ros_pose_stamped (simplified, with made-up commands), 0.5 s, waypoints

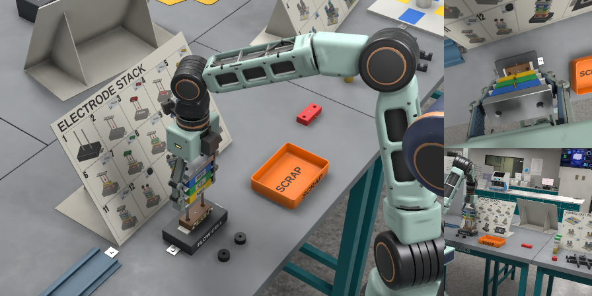R 481 54 124, 0 0 -100, 0 -100 0, 91. Base. Camera -180 880 1182, 43 -61 -67, -81 -59 1
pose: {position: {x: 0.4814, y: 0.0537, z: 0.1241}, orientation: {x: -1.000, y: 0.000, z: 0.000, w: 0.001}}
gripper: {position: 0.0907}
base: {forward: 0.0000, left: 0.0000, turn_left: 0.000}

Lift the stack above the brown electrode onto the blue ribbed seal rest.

pose: {position: {x: 0.4895, y: 0.0596, z: 0.1941}, orientation: {x: -1.000, y: 0.004, z: 0.002, w: -0.002}}
gripper: {position: 0.0801}
base: {forward: 0.0000, left: 0.0001, turn_left: 0.000}
